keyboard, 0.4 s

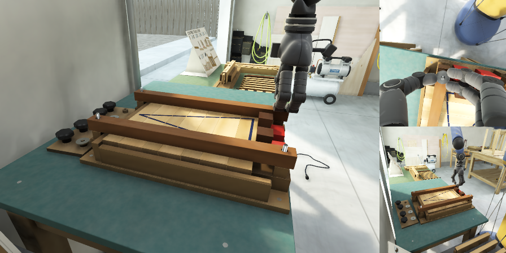R 236 214 518, 0 100 0, -19 0 -98, 18, tips 0 -23 159, 15 18 160, -15 17 160. Base. Camera 310, 0 46 89, 100 -1 0

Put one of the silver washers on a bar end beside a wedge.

> r2 z7 thumb 0 -7 1 index 0 6 1 middle 0 5 0
